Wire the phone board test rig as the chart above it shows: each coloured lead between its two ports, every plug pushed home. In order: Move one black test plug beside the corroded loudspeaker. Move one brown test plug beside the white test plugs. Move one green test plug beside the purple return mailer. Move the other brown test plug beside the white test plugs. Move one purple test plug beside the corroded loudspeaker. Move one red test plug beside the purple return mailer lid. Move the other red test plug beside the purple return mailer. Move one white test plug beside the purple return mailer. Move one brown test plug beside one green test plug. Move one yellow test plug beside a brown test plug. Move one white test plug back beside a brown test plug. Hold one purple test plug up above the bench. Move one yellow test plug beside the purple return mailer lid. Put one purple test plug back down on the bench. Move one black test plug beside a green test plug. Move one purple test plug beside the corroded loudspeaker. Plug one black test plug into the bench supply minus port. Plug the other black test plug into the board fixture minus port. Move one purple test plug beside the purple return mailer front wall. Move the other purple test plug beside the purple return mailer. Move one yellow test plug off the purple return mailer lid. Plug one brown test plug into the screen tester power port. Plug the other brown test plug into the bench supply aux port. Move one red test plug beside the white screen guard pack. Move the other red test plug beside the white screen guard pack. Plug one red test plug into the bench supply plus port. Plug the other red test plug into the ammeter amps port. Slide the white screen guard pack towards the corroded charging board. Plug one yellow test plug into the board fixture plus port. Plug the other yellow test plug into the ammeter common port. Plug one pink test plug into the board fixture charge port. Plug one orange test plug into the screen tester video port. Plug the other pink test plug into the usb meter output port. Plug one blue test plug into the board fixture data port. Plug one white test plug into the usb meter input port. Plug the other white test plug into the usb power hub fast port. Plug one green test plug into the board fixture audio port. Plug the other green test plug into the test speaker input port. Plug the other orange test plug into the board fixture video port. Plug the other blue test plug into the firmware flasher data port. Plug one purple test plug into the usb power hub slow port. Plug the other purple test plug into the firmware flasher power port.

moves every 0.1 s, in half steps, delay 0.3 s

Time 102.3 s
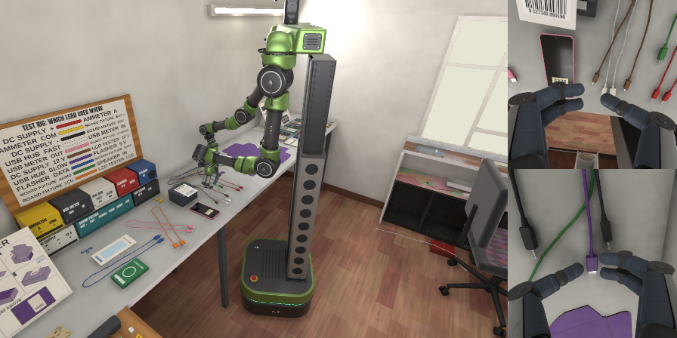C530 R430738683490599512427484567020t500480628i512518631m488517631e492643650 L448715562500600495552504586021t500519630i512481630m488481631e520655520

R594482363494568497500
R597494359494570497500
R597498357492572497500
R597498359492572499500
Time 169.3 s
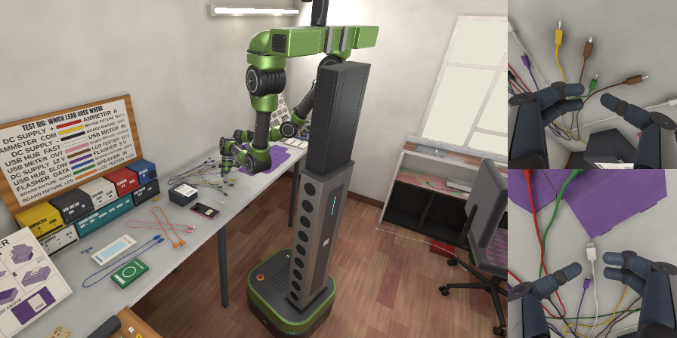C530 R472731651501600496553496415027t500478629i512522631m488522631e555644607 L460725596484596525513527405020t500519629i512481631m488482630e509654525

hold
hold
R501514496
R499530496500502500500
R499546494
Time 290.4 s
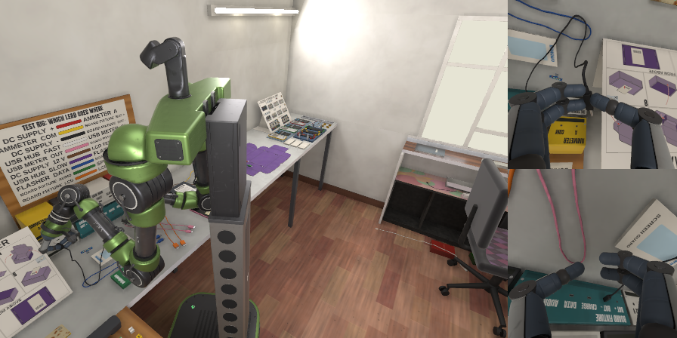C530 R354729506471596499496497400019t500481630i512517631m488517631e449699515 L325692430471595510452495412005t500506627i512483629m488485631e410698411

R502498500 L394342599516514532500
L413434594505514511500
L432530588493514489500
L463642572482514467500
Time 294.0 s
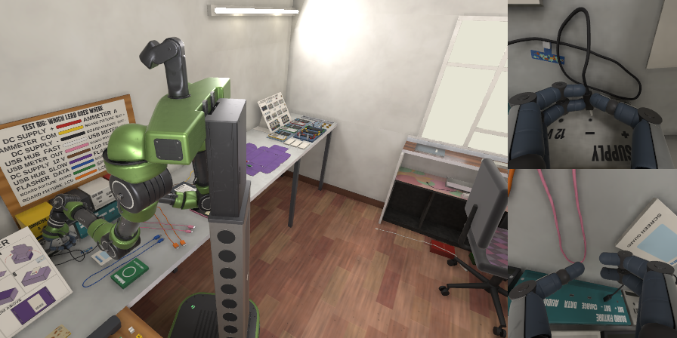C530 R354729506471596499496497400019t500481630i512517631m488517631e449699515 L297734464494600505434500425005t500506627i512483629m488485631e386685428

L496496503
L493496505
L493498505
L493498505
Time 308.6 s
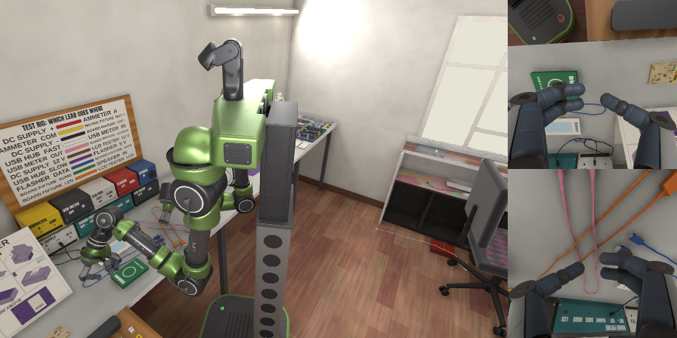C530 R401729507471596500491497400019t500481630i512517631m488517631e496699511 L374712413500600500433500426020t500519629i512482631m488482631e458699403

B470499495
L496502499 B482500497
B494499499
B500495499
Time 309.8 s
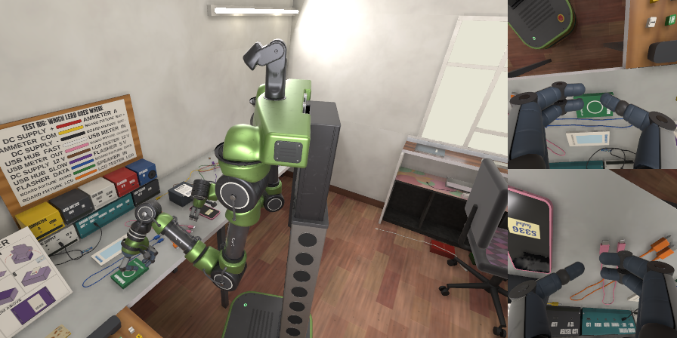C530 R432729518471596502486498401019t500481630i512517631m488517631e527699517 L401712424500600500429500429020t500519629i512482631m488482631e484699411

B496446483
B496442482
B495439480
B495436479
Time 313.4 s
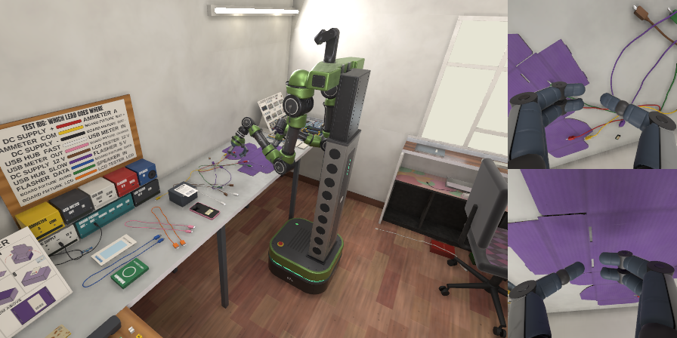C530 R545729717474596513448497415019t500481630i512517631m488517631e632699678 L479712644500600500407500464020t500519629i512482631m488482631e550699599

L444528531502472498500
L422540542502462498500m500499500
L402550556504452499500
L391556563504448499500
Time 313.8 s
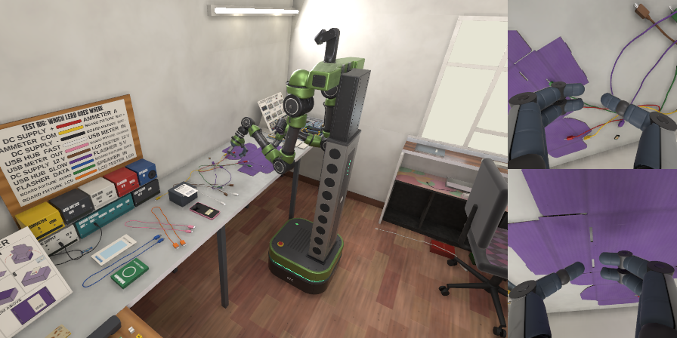C530 R546729717474596513448497415019t500481630i512517631m488517631e632699678 L478713645500600500408500461022t500520629i512481631m488481631e548699600

L393558561504448499500
L402556554504452501500
L428550539504464501500
L453542524504476502500
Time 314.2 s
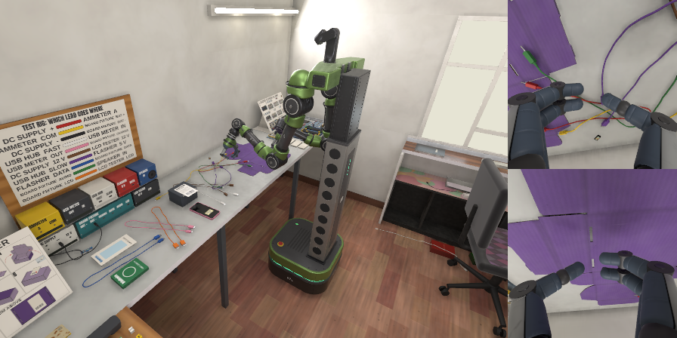C530 R545729717474596513448497415019t500481630i512517631m488517631e632699678 L463720654501600502420502440023t500521629i512480631m488481631e537695609

L478528511
L491514505502494502500
hold
hold
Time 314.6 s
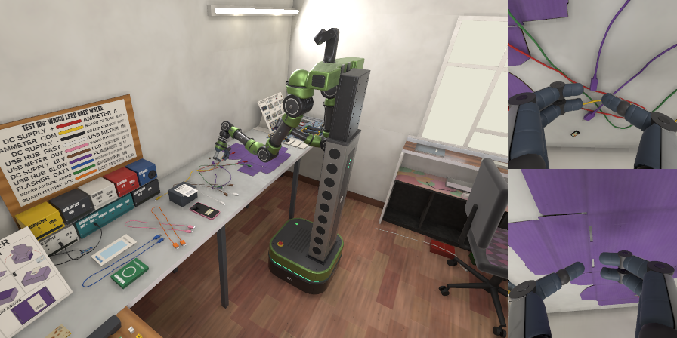C530 R545729717474596513448497415019t500481630i512517631m488517631e632699678 L450728661502600503434504425023t500521629i512480631m488481631e525689618

hold
hold
hold
R508492513498492498500t500499500i500501500m500501500 L509504493500508500500
R516484530497482496500 L516512486500518500500
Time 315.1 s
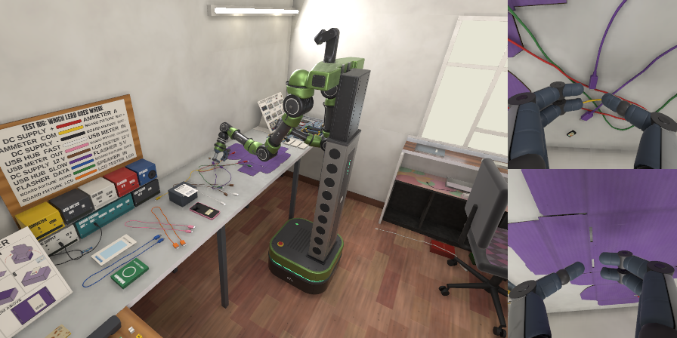C530 R545729717474596513448497415019t500481630i512517631m488517631e632699678 L448731662501600504437504422023t500521629i512480631m488481631e524688618

R527472558495466491500 L525522475500532500500
R536464579494454487500 L530530472500540500500
R544454598494442483500 L528538473500536500500
R550450611494436481500 L520544482500526500500
R553446620499432480500 L509544491
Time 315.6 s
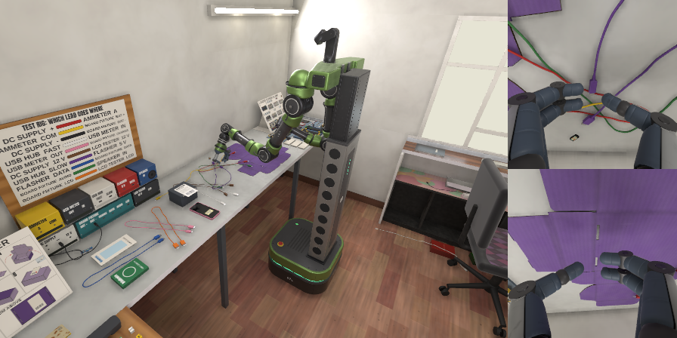C530 R547727721475596509455497411021t500480630i512518631m488518631e632699677 L450733660501600504431504428023t500521629i512480631m488481631e527690616

R555446622501430478500 L500540500
R552446616503434478500 L493528507
R549452603503440480500 L486514512
R540460582504450484500 L482504516
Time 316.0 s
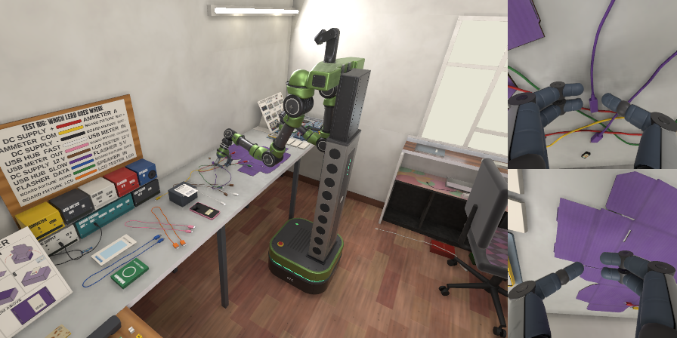C530 R555720738484599498487495401021t500480630i512518631m488518631e626700677 L454739657502600504420504440023t500521629i512480631m488481631e533693611

R531472560504464488500 L482500518
R518482535503478494500 L482500518
L482502516t500501501
L489508509
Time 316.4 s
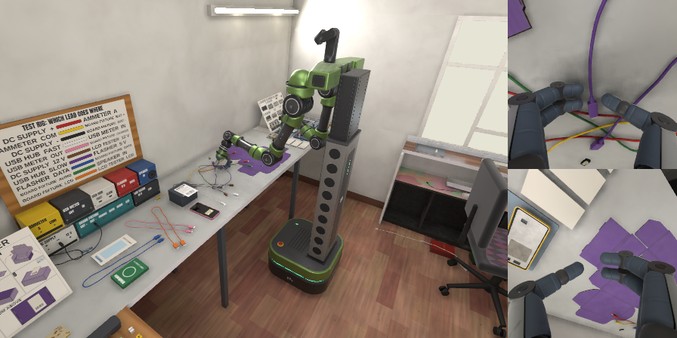C530 R563712755496600494521495402021t500480630i512518631m488518631e618700685 L452743659502600504420504440023t500520629i512480631m488481631e531692612

L498512500t500501502
hold
L504512497
Lt500503503
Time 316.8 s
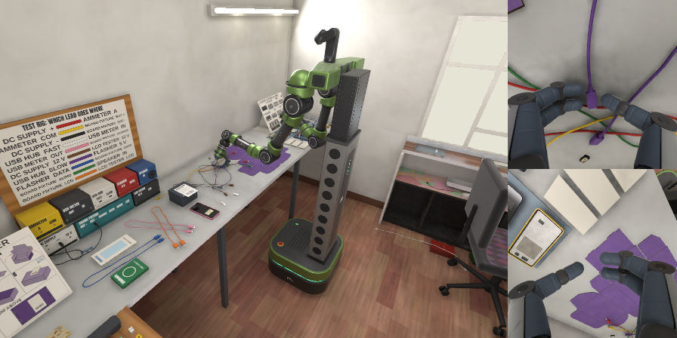C530 R565710760499600495530496405021t500480630i512518631m488518631e616699688 L449743661502600504420504440022t500520629i512480631m488481631e528691615

hold
Lt500504504
hold
Lt500505504
hold
R498498498
Lt500506505
hold
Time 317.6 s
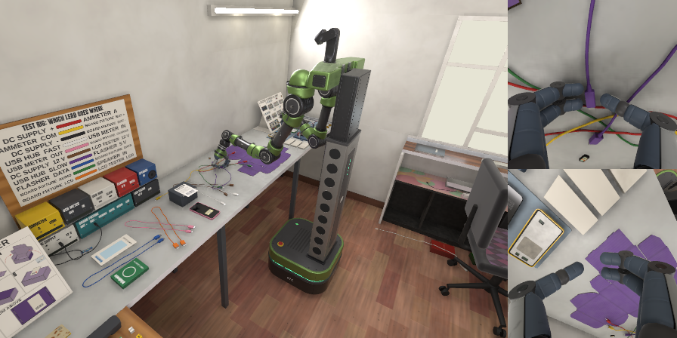C530 R565710760499600495530496405021t500480630i512518631m488518631e616699688 L448743661501600504420503440021t500519628i512480631m488480631e528691615

hold
Lt500507505
hold
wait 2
Lt500497502i500505500m500505500
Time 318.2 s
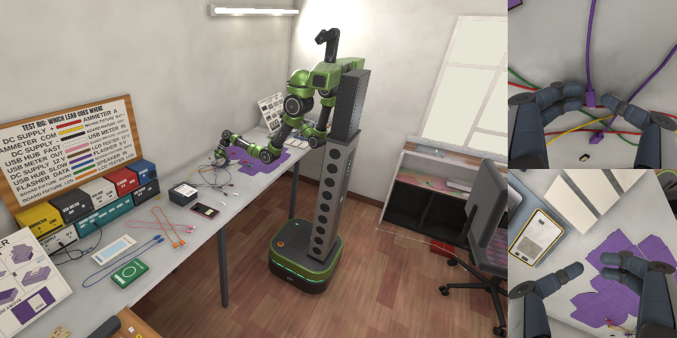C530 R565710760499600495530496405021t500480630i512518631m488518631e616699688 L449743661501600503420503440022t500519629i512480631m488480631e528691615

Lt500496501
Lt500496501i500505500m500505500
Lt500496501i500505500m500505500
Lt500496501i500505500m500505500
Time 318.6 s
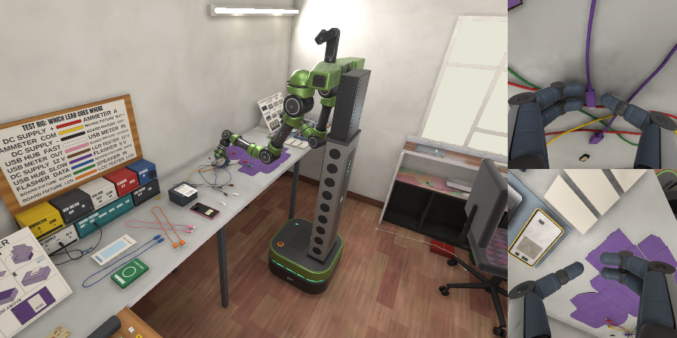C530 R565710760499600495530496405021t500480630i512518631m488518631e616699688 L448743661501600503420503440019t500518629i512482631m488482631e528691615

R500500500 Li500505500m500505500
Lt500501501i500501499m500501499
Lt500497499i500504498m500503498
Lt500494497i500506497m500506497
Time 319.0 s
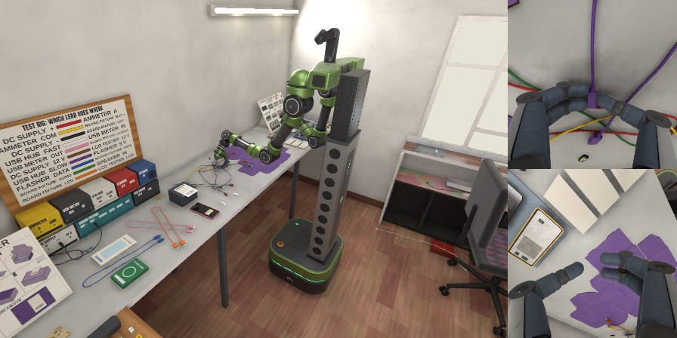C530 R565710759499600495530496405021t500480630i512518631m488518631e616699688 L448743661501600504420503440010t500514628i512487631m488487631e528691615

Lt500492497i500507497m500507497
hold
hold
hold
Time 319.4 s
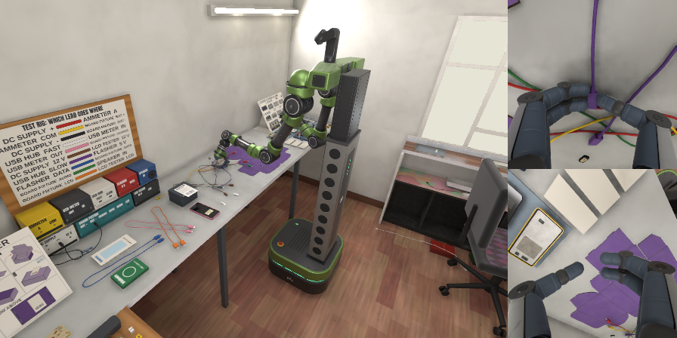C530 R564710760499600495530496405021t500480630i512518631m488518631e616699688 L448743661501600504420503440008t500513627i512488630m488489630e528691615

hold
L506496497502502500500
L509482495
L516462488
L519440480t500495498i500506497m500505497
L526418469500502500500t500496498i500505497m500504497
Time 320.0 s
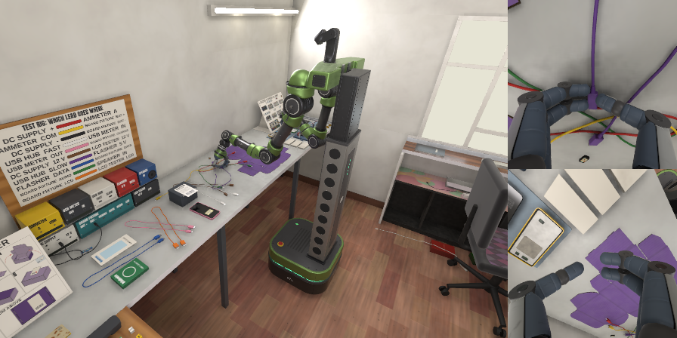C530 R564710760499600495530496405021t500480630i512518631m488518631e616699688 L449743661502600504420504441007t500513627i512488630m488489630e529691615

L531404462500502498500
L534392456500504498500t500495498m500505497
L537388448499506496500t500494497i500506497
L536386442499508496500m500506497
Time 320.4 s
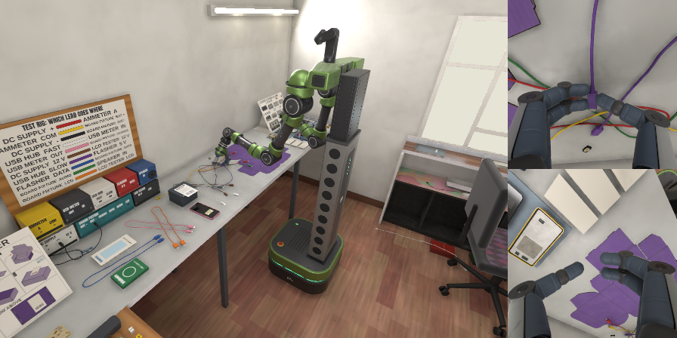C530 R564710760499600495530496405021t500480630i512518631m488518631e616699688 L451737659501600505419504441007t500513628i512488631m488489631e531692612

L534384438500512498500i500507496
L530386435500514500500
L529386435500516502500
L525386435498520504500
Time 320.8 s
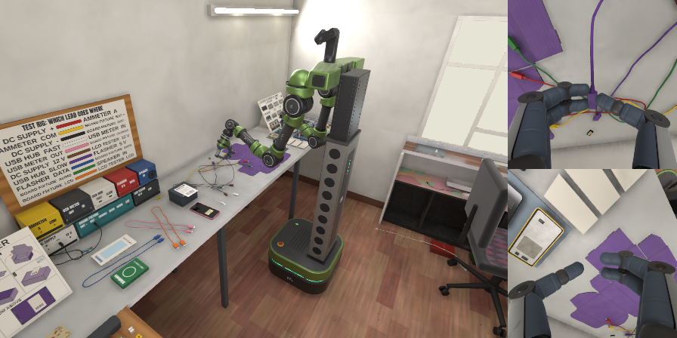C530 R564710760499600495530496405021t500480630i512518631m488518631e616699688 L457718651503600505418505444007t500513628i512488631m488488631e533694609

L520384438497522508500
L516384442494524513500
L511382445491524519500
L508382451487522525500
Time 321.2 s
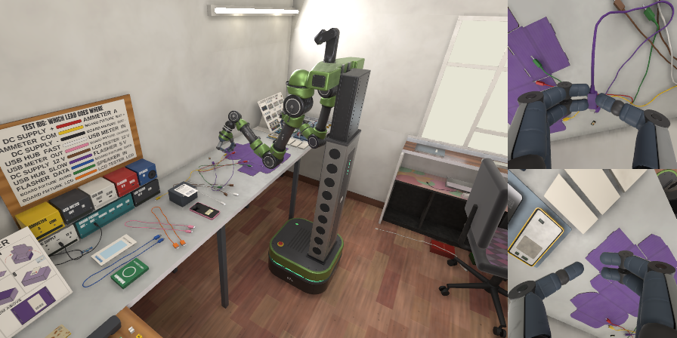C530 R564710760499600495530496405021t500480630i512518631m488518631e616699688 L461699641502600505413504451007t500513628i512488631m488489630e533694608

L507380459482520528500
L511382475478518529500
L517386494478516529500
L529398522479512525500
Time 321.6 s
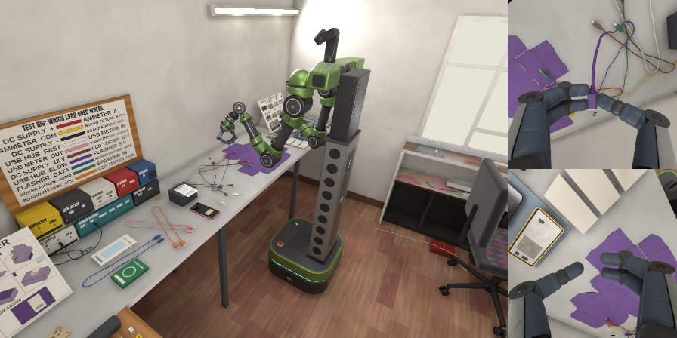C530 R564710760499600495530496405021t500480630i512518631m488518631e616699688 L463680632493600501407494463007t500513628i512488631m488489630e529693608

L540414548479510520500
L558432570484510516500
L574452584486510512500
L594482587487514508500
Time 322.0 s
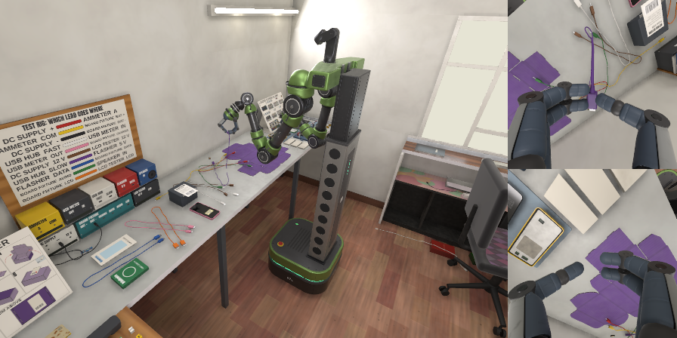C530 R564710760499600495530496405021t500480630i512518631m488518631e616699688 L465662630476597491407475474007t500513628i512488631m488489630e525689616

L606510582485518504500
L615534575484526500500
L616546567482532498500
L615554563483536494500
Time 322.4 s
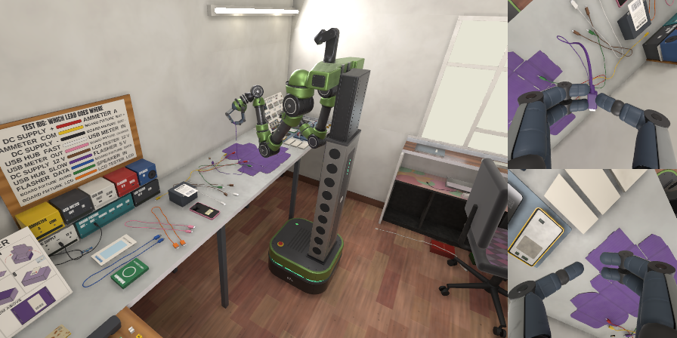C530 R564710760499600495530496405021t500480630i512518631m488518631e616699688 L475653642468593485408465482007t500513628i512488631m488489630e530686628

L609558560485540492500
L604564556491542489500
L598572551496542485500
L593582544501538480500
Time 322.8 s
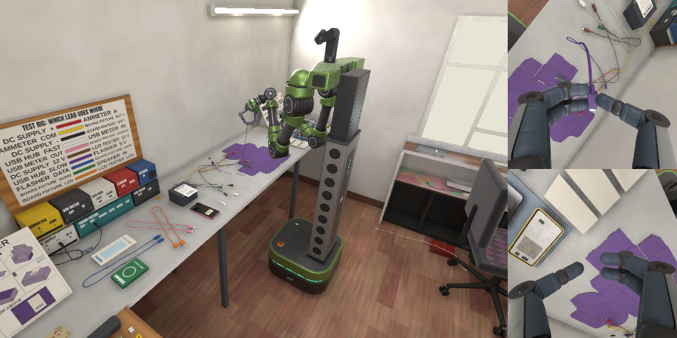C530 R564710760499600495530496405021t500480630i512518631m488518631e616699688 L493659654465592481407464501007t500513628i512488631m488489630e544690627

L590592536503534474500
L587600525506530469500
L588602517509526465500
L590602506509522461500t500494497m500506497
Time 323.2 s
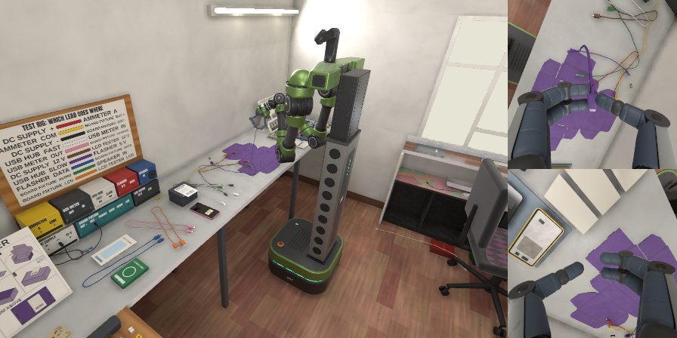C530 R564710760499600495530496405021t500480630i512518631m488518631e616699688 L510670664467593485407471524007t500513628i512488631m488489630e554695620

L591600498507518461500
L588598493505514462500
L579596496504514468500
L568592503505512474500i500505498m500506497
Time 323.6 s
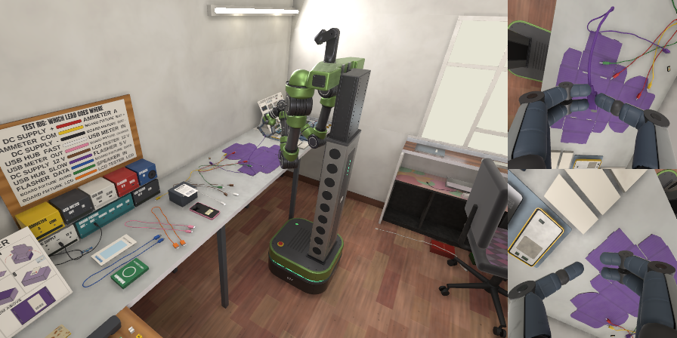C530 R564710760499600495530496405021t500480630i512518631m488518631e616699688 L524687668482598492408486538006t500512627i512490630m488489631e557698607

L555588509507510481500
L546582516508508487500
L538578521507506493500
L531576524506506497500
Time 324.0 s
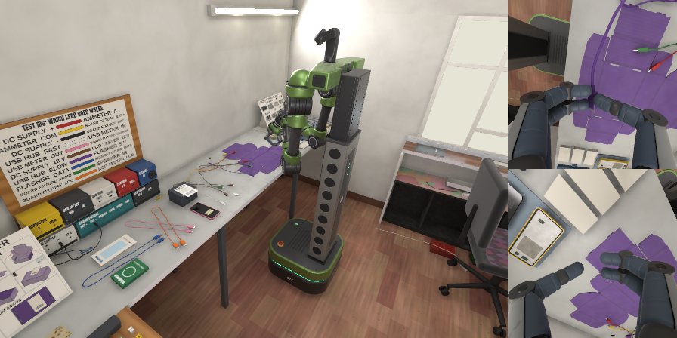C530 R564710760499600495530496405021t500480630i512518631m488518631e616699688 L538703668499600495411502545003t500510626i512491629m488489631e559700595

L529574526506506499500
L527574528
L527574528504504501500
L529572528502504500500
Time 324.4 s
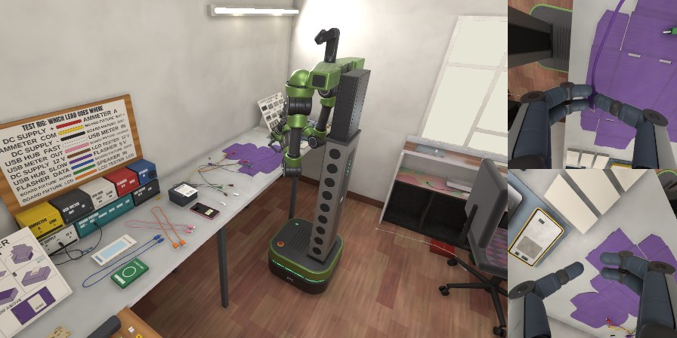C530 R564710760499600495530496405021t500480630i512518631m488518631e616699688 L544714671504600498413505548003t500510626i512491630m488489631e559700587

L529572526
L527570522500504500500
L524566517
L517558512
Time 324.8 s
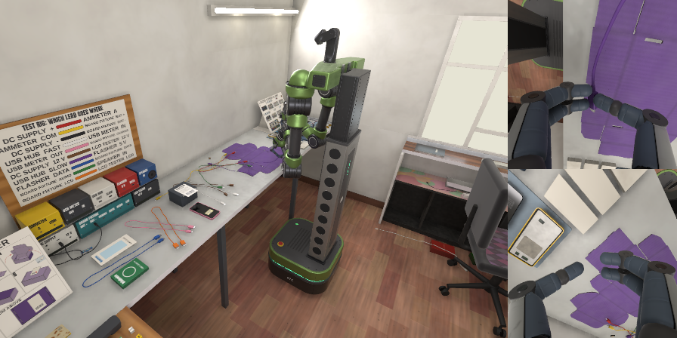C530 R564710760499600495530496405021t500480630i512518631m488518631e616699688 L549728676504600499414504551003t500510626i512491630m488489631e559700586

L511546507
L506528503
hold
L502512498
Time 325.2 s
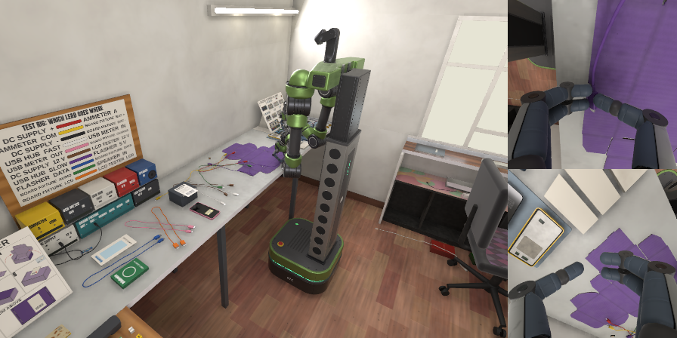C530 R564710760499600495530496405021t500480630i512518631m488518631e616699688 L553738679504600499415504552003t500510626i512491630m488489631e559700586

hold
hold
Lt500497501i500505497
L506504501500502500500
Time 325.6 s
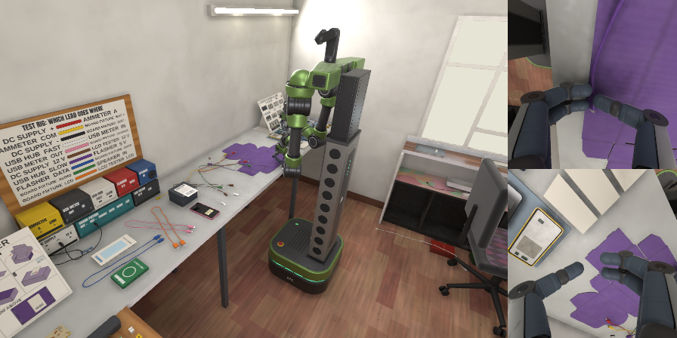C530 R564710759499600495530496405021t500480630i512518631m488518631e616699688 L553742680504600500415504552002t500509625i512491630m488489630e559700586

L512494504
L529490512
L551490525500504500500
L567494531
L572500534500506500500
